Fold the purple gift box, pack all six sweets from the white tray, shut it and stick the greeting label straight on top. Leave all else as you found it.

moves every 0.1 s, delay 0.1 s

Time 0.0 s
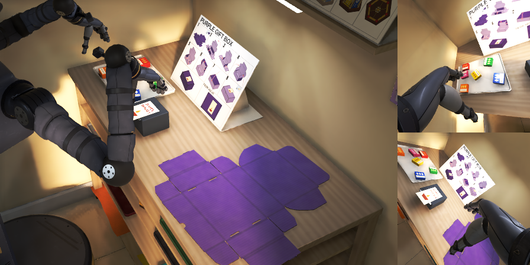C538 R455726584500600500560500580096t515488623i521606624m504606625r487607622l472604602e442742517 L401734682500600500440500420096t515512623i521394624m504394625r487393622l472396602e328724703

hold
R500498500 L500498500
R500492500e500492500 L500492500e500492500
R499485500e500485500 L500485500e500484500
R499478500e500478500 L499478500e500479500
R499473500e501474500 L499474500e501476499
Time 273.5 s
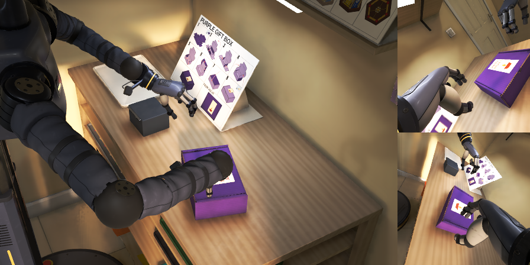C538 R505751512500599510497490599050t514514624i524579625m506580625r491541566l479539560e459682427 L486749594541591488413542526052t515487624i523420625m507420625r490460566l478461560e387709662

hold
hold
hold
hold
hold
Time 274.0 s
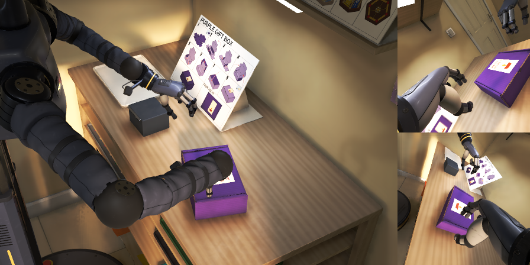C538 R505751512500599510497490599050t514514624i524579625m506580625r491541566l479539560e459682427 L486749593541591488413542526052t515487624i523420625m507420625r490460566l478461560e387709662

R499500500
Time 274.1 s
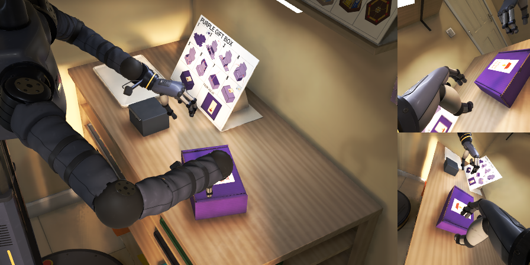C538 R505751512500599510497490599050t514514624i524579625m506580625r491541566l479539560e459682427 L486749593541591488413542526052t515487624i523420625m507420625r490460566l478461560e387709662

done
